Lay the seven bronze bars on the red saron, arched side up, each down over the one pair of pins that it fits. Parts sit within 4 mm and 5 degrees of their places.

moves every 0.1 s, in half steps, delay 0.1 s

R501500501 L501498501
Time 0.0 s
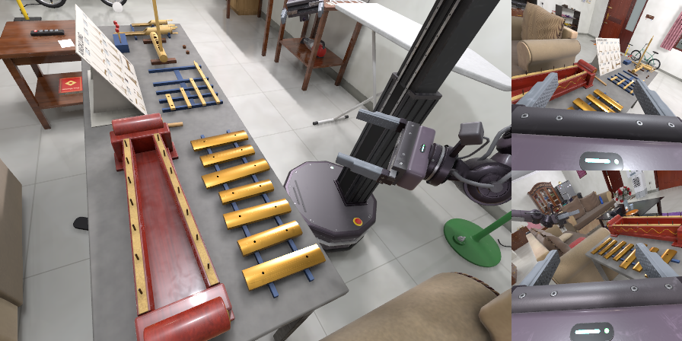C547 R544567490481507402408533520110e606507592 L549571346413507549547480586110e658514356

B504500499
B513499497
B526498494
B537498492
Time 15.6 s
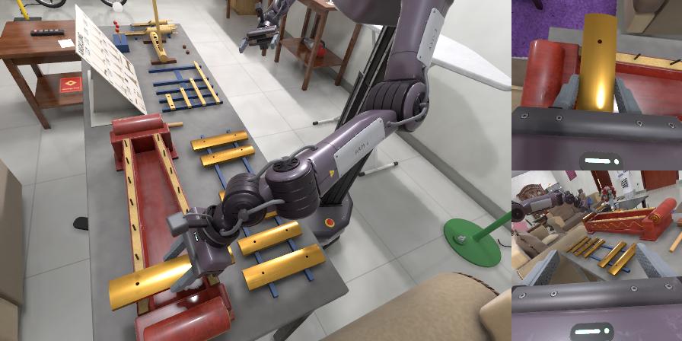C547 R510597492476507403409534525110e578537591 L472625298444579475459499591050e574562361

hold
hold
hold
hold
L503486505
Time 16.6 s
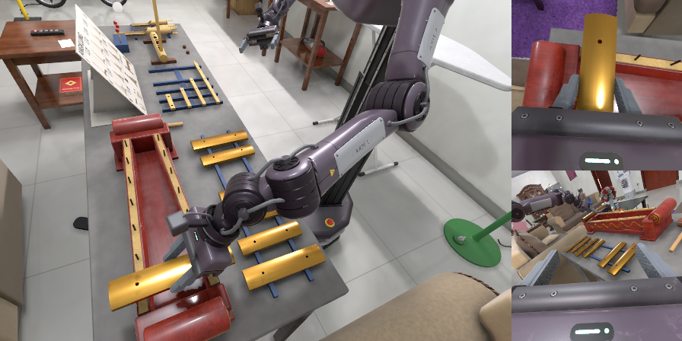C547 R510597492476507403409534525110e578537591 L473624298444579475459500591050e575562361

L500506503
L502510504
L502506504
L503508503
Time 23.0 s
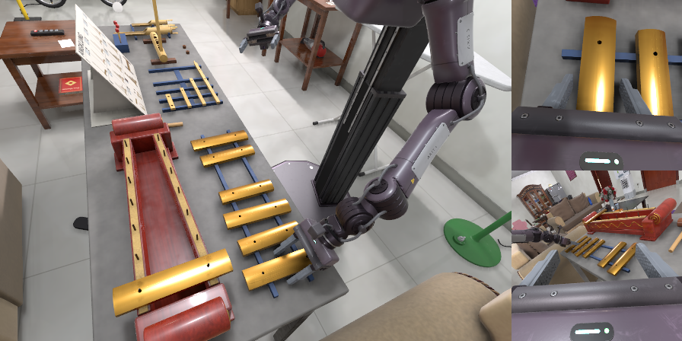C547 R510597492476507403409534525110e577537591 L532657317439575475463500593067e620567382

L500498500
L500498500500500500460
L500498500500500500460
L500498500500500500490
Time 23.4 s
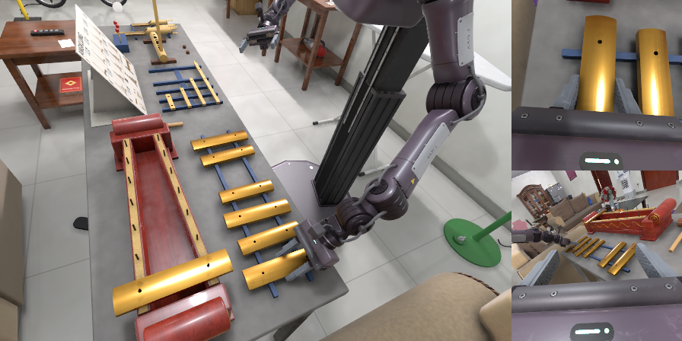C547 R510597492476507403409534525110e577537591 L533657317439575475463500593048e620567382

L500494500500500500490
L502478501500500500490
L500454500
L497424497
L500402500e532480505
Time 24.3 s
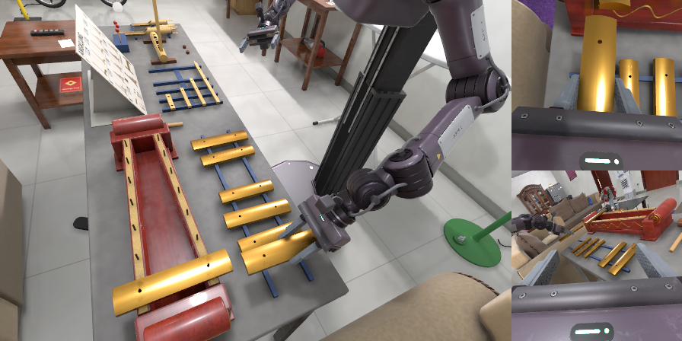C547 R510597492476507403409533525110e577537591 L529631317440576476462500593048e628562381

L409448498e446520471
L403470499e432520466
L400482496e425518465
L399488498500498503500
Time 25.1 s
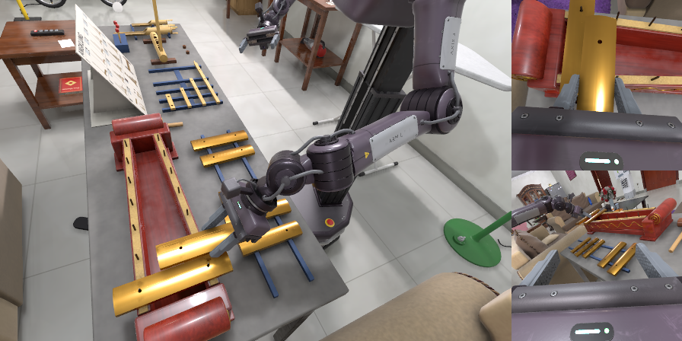C547 R510597492476507403409534525110e577537591 L485624315440576475461500592048e599568368

L418490500
L433492500
L456498503
L475500503
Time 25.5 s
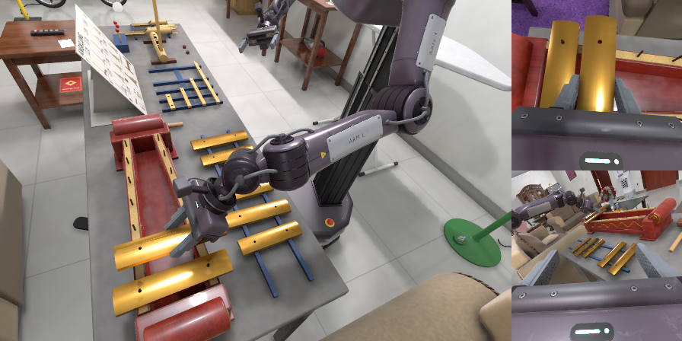C547 R510597492476507403409534525110e577537591 L468624314440576474460500592048e582567366

L492498504
hold
hold
L502490504
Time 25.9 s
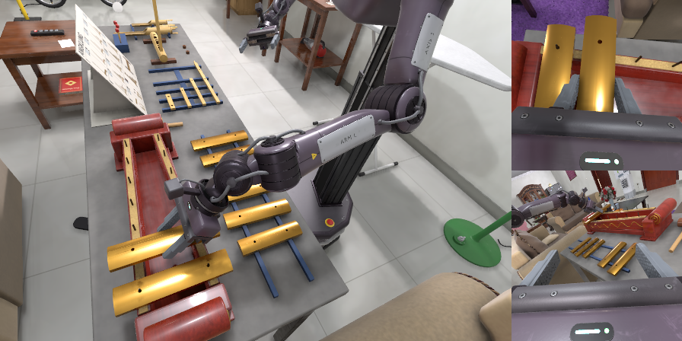C547 R510597492476507403409534525110e578537591 L465626314440575474460500592048e578567365

L502492504
L502498504
L503504505499498502500
L503506505
L503506503
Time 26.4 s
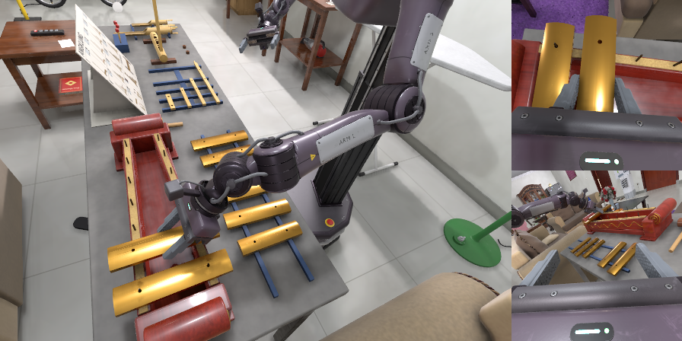C547 R510597492476507403409534525110e577537591 L465627314440575473459500591048e578567366

L503506503
L503510503
L503512503
L505512504e487506507
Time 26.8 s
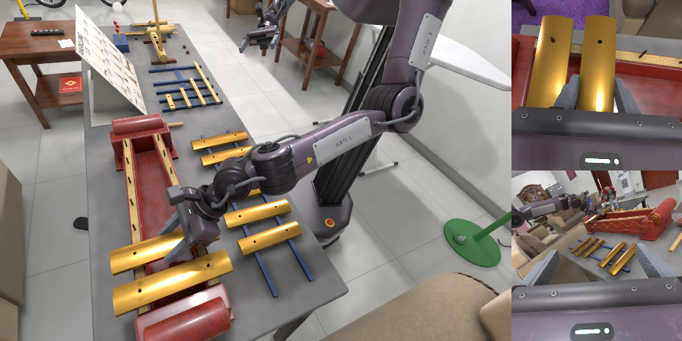C547 R510597492476507403409534525110e578537591 L465631315440575473459500591048e577567366

L505502504
hold
hold
hold
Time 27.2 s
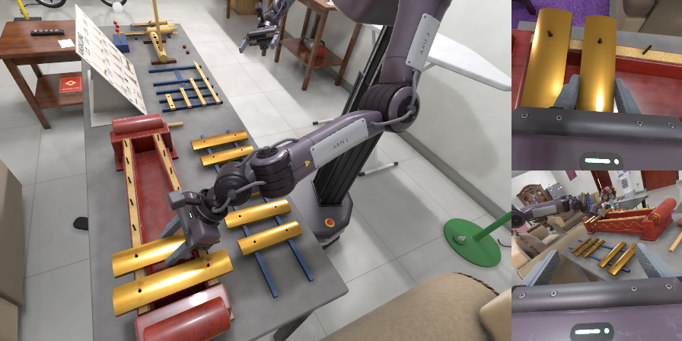C547 R510597492476507403409534525110e578537591 L465634315440575473459500591048e576568367

L502498501500500500510
L502498501500500500506
hold
hold
L505492504
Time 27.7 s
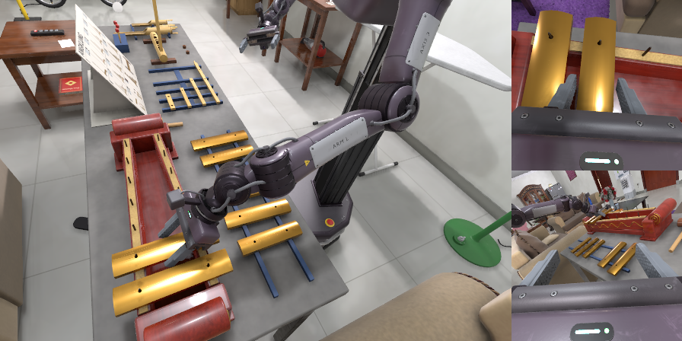C547 R510597492476507403409533525110e577537591 L465633314440575473459500591058e575568367

L503470503
L506452512
L511444534
L516452559e536514516
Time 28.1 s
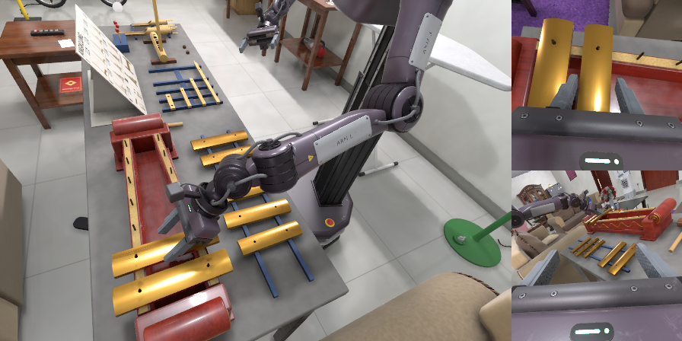C547 R510597492476507403409534525110e577537591 L465628316440575473459500591054e578568367

L520474586e543522527
L523494601e546520532
L524500607e544516531
L524502604e541512526
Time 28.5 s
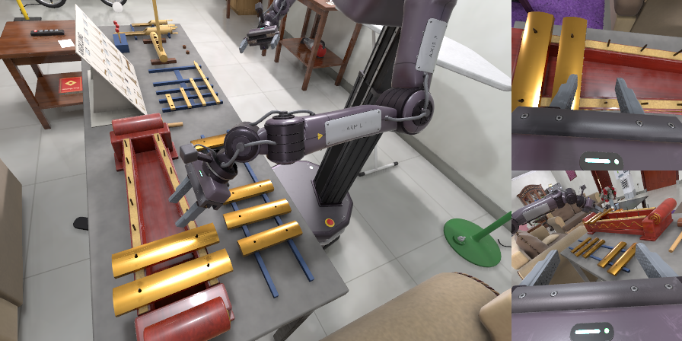C547 R510597492476507403409534525110e577537591 L469621333440575473459500591054e588571372

L524506604e539508522
L524508604e533504516
L525510603e528500510
L525514603e520498504
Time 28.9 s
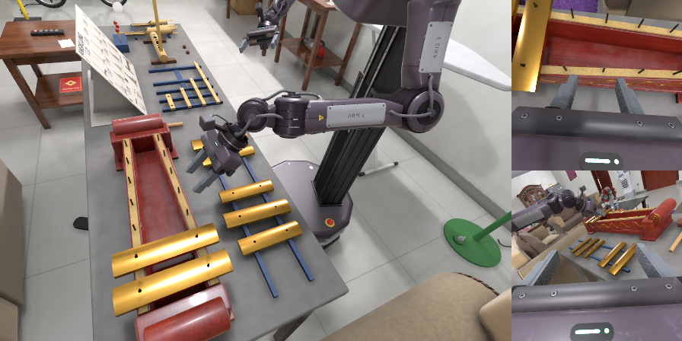C547 R510597492476507403409534525110e577537591 L474622356440575473459500591054e597573376

L523516601e508498499
L523516601e498498496
L523516601500498500500e488500496
L523518601e477504500
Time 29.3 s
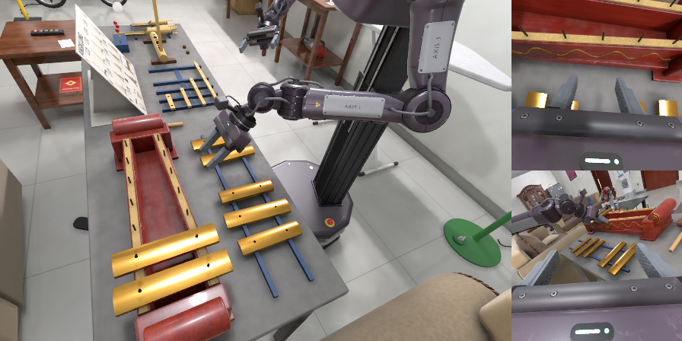C547 R510597492476507403409534525110e577537591 L479626379440575473459500591054e600573376

L523516601
L523516601
L523516601e446510510
L525518600e439512518
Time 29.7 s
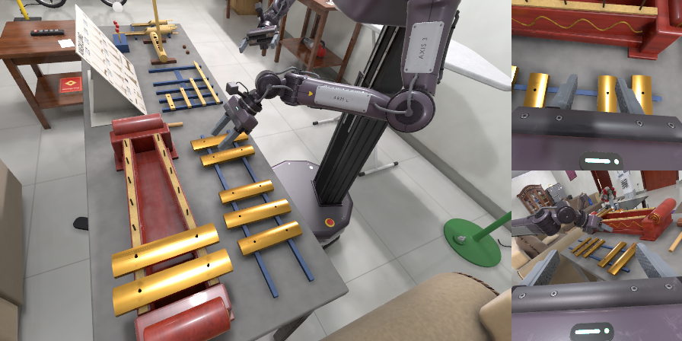C547 R510597492476507403409534525110e577537591 L484630402440575472458500591054e593574377

L525518600e436512525
L522516593501500498500e444514537
L519512578
L518510561
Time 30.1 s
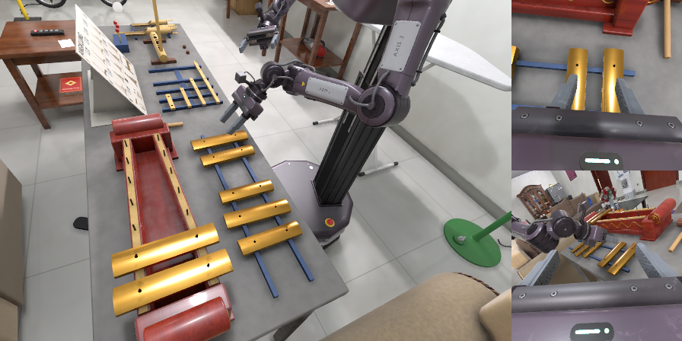C547 R510597492476507403409534525110e577537591 L489634423440575472458500591054e580576382

L513506544
L508502525
hold
L502500501
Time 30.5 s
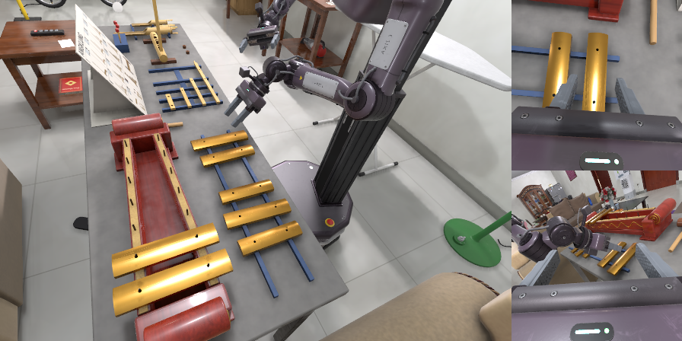C547 R510597492476507403409534525110e577537591 L491635434441576472458500591054e577579390

hold
hold
L492514494500498500511
L482534488
L473550483
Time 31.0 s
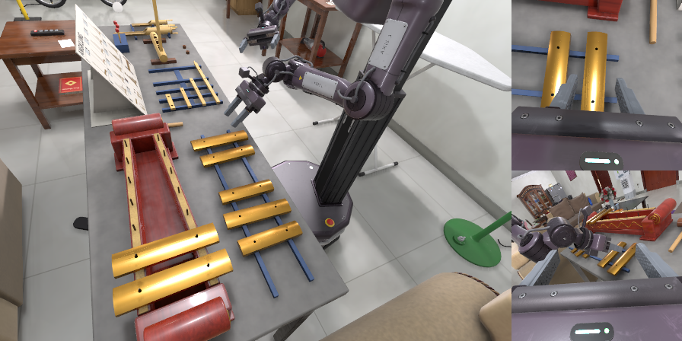C547 R510597492476507403409534525110e577537591 L490637434441576472458500591054e576579391

L468558482
L473560486
L480556489
L491544492
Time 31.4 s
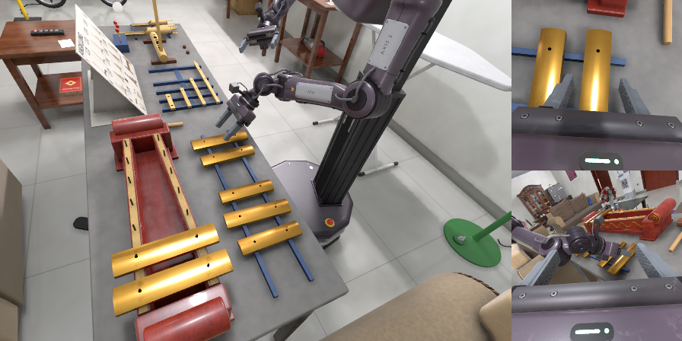C547 R510597492476507403409534525110e577537591 L484649431441576472457501590065e577580393

L497530497
L501516498
hold
hold
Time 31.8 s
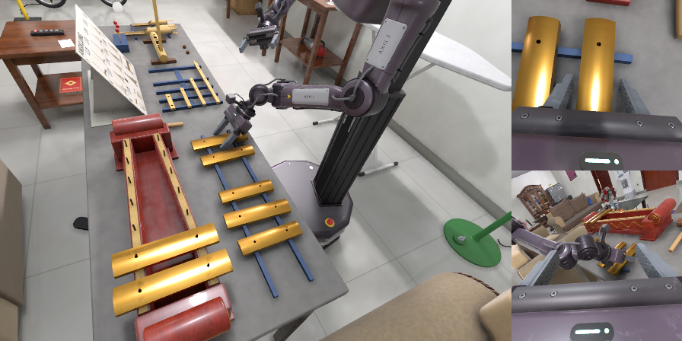C547 R510597492476507403409534525110e577537591 L482657430441576472457500590065e576580396

hold
hold
hold
L503498497
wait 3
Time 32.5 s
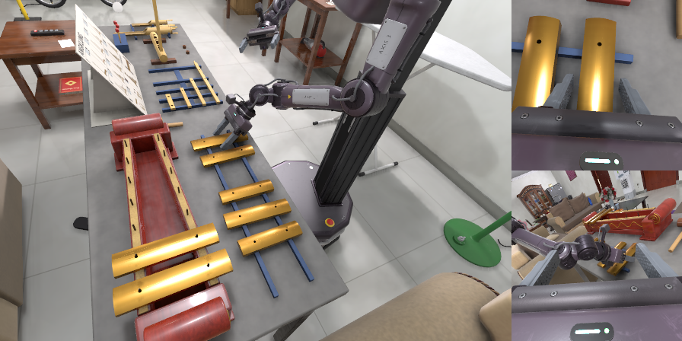C547 R510597492476507403409534525110e577537591 L482657430441576472457500590065e576580396

L501498498502500501460
L501498498502500501460
L501500498500500500460
hold
hold
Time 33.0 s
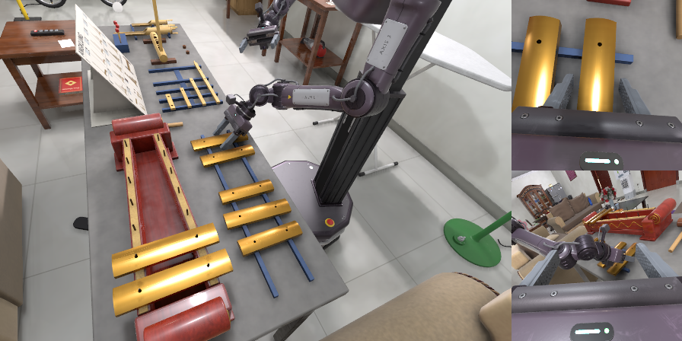C547 R510597492476507403409534525110e577537591 L482657430441576472457500590060e576580396

L501498498500500500460
L503498500500500500490
L503498500500500500490
L503486500500500500490
L503468500
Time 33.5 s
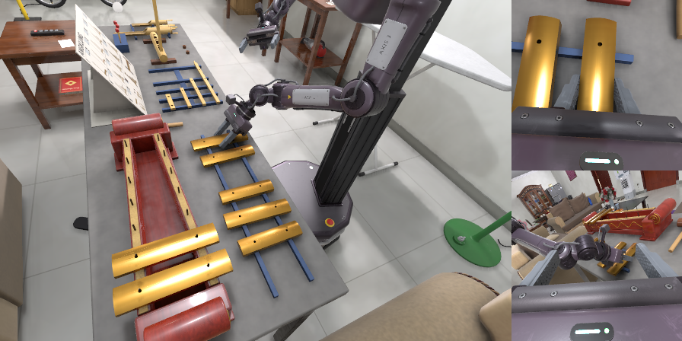C547 R510597492476507403409534525110e577537591 L483657429441576472457500590047e576580396

L498440499
L500412500e498494477
L499398494
L497396485
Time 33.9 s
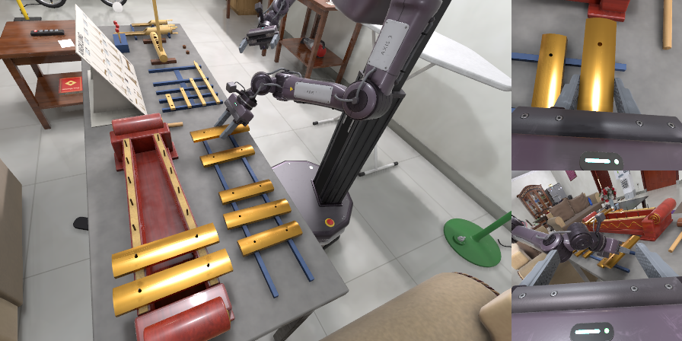C547 R510597492476507403409534525110e577537591 L483643429442576472457500590047e577579392

L490402461e475476441
L485416439e490472433
L479438418e521478442
L477462404
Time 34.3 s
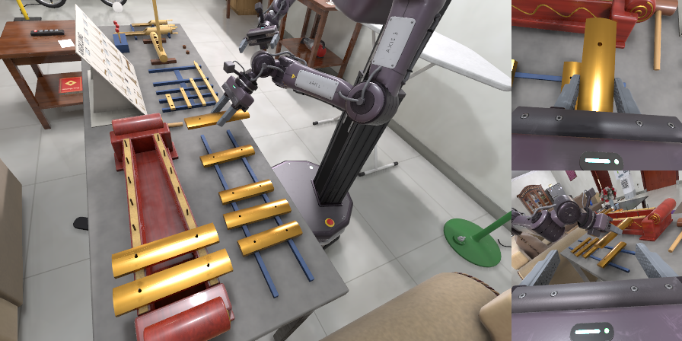C547 R510597492476507403409534525110e577537591 L480625420442576473458500591047e574575380

L478480400
L477488399499502504500
L477490399
L478492397e533506514
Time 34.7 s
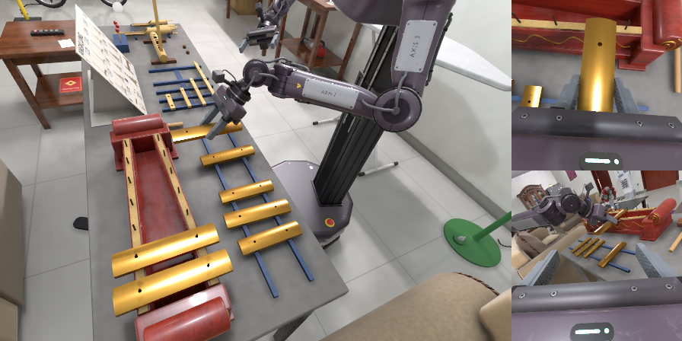C547 R510597492476507403409534525110e577537591 L475623398441576473459500591047e586573375

L478490397
L478490397
L478490397
L480490398e482506509
